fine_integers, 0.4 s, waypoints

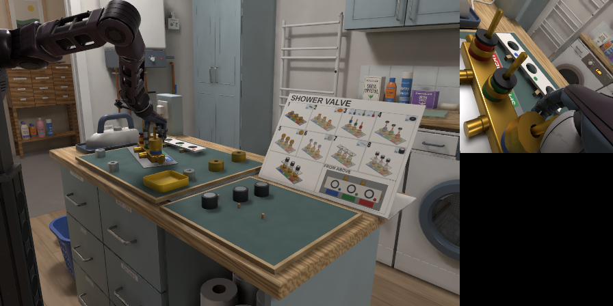R 152 -497 91, -1 0 -100, 66 -75 0, 56, tips 12 5 105, 20 73 106, 6 73 106, -8 34 55, -18 33 50. Base. Camera -1058 -428 372, 93 -26 -27, -27 -96 0
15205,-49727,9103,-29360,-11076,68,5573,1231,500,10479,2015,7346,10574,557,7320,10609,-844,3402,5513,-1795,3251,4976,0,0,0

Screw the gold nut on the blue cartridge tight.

15276,-49771,9111,-29052,-11876,-23,3325,1320,1414,10388,1935,6923,10486,543,6613,10449,-844,3402,5413,-1795,3351,4876,-16,-6,-1
